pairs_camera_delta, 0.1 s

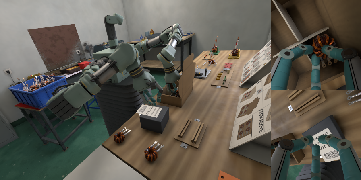R 88 50 574, 51 76 42, -86 40 32, 13, tips 0 -14 147, 13 7 147, -13 8 147. L 256 8 796, 40 78 48, 77 0 -64, 14, tips 0 20 146, 12 -7 145, -10 -6 145. Base. Camera 472, -16 -88 -46

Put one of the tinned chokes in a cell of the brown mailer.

R: position x=+0 y=+0 z=+0 grip=+1 index index_x=+0 index_y=+0 index_z=+0 middle middle_x=-1 middle_y=+0 middle_z=+0 | L: position x=+4 y=+20 z=+11 rotation rx=-0.1 ry=+0.1 rz=-0.1 grip=-14 thumb thumb_x=+0 thumb_y=-19 thumb_z=-9 index index_x=-6 index_y=+13 index_z=-7 middle middle_x=+7 middle_y=+16 middle_z=-8 | base forward=+0 left=+0 turn_left=+0.0
